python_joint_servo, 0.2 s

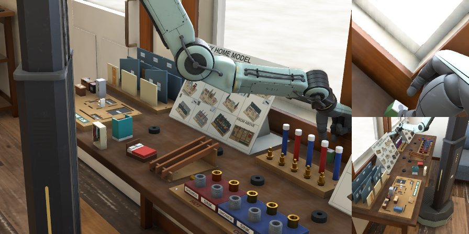R joints 1 21 63 35 -53 -54, 702 102 52, 10 9 -99, 77 63 13, 17, tips 19 31 148, 20 81 150, 8 52 90, -13 48 80. Torso joints 785. Base. Camera 93 -1431 721, 8 93 -36, 100 -8 2
arm.servo_j([0.020, 0.373, 1.091, 0.612, -0.926, -0.947])
arm.gripper.move(0.017)
arm.move_thumb(0.019, 0.031, 0.148)
arm.move_index(0.020, 0.081, 0.150)
arm.move_middle(0.008, 0.052, 0.090)
arm.move_ring(-0.013, 0.048, 0.080)
torso.move(0.785)
base.move(0.000, 0.000, 0.000)

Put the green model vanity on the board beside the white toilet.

arm.servo_j([0.019, 0.369, 1.097, 0.611, -0.926, -0.946])
arm.move_thumb(0.019, 0.032, 0.148)
